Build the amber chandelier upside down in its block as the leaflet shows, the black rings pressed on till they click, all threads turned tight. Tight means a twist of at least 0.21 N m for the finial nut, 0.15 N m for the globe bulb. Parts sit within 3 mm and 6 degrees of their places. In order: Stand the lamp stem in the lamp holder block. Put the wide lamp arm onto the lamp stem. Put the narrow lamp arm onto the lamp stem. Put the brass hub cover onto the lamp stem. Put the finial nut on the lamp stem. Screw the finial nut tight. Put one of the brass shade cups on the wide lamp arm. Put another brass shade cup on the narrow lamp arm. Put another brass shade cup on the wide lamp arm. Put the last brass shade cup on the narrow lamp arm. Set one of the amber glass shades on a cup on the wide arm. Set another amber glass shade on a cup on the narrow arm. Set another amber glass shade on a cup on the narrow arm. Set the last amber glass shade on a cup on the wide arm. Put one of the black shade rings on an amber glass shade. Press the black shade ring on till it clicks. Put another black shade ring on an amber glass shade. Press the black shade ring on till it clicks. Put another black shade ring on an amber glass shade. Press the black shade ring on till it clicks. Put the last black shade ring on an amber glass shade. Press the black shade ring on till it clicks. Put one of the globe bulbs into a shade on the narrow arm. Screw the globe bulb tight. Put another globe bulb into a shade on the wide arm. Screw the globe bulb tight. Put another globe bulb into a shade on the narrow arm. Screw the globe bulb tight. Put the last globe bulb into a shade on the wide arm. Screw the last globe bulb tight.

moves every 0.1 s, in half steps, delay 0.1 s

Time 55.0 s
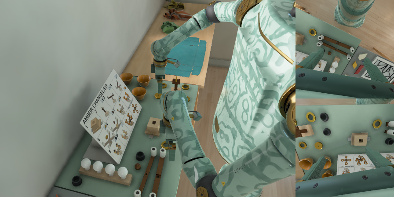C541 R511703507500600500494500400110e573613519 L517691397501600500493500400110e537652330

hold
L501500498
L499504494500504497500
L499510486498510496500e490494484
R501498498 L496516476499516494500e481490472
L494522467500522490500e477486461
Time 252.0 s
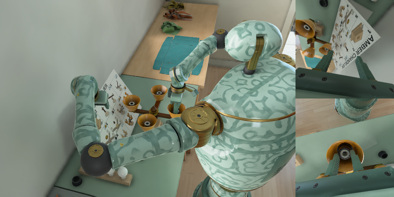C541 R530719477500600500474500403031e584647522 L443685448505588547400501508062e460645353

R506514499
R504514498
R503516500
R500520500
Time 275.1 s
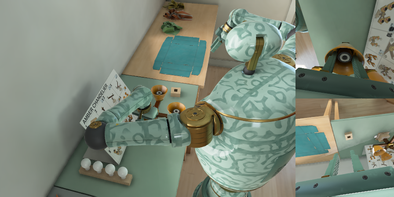C541 R586682559453588508486501401031e674646520 L494723457510598517411501546042e455657384

L498488499491500505500
L500480500481500510500
L502484501477500512500
L500492500477500512500
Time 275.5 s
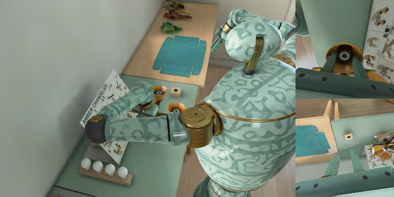C541 R586682559453588508486501401031e674646520 L494721457505600508412501547042e455655389

L500498500487500507500
hold
hold
hold
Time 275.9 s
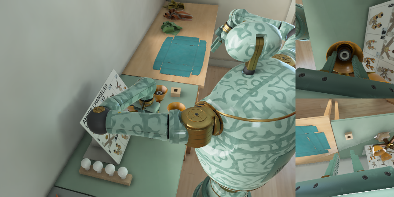C541 R586682559453588508486501401031e674646520 L494721457501600500411501546042e455652396

L501498498499500502489
hold
L500500500500500500500
L498508499
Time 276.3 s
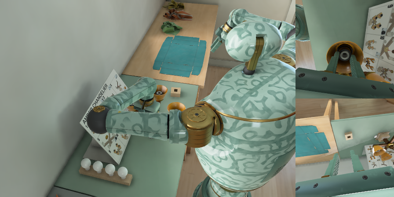C541 R586683559453588508486501401031e674646520 L494720457500600499411500547031e455652397

L500514497
L501514496
L499514494
L501518496
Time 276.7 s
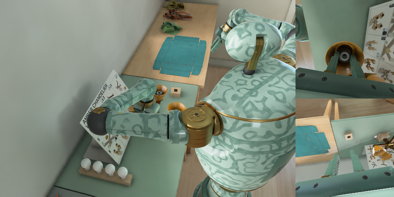C541 R586682559452588508486501401031e674646520 L493723456500600500411500546031e455653396

L501520498
L501526498
L501528498
hold
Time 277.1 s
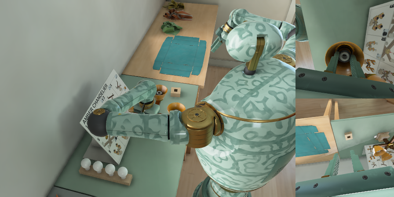C541 R586682559452588508486501401031e674646520 L493723456500600500411500546031e455654396

hold
L500496500
L500466500
L497440495498494499500
L490434484500486500506
